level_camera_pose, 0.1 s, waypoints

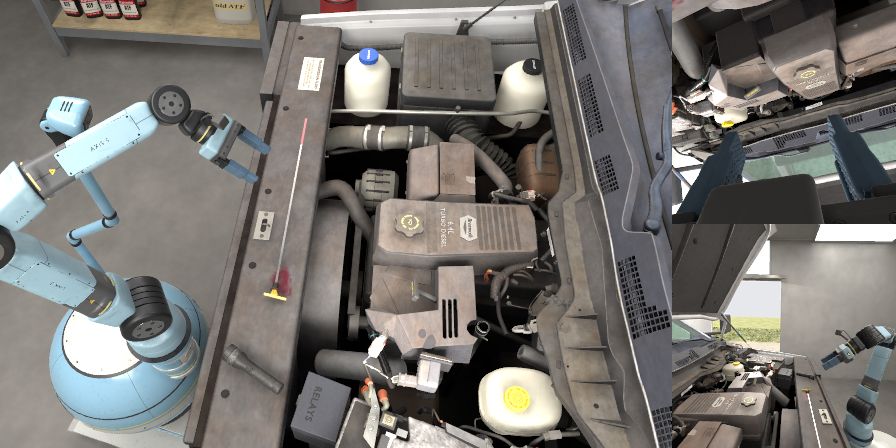R -181 925 778, 77 62 -18, 29 -8 95, 73. Camera 2322, 0 83 55, 100 0 0
R455731444577562482529492595073

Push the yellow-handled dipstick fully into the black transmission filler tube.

R455731445577562482557448563024
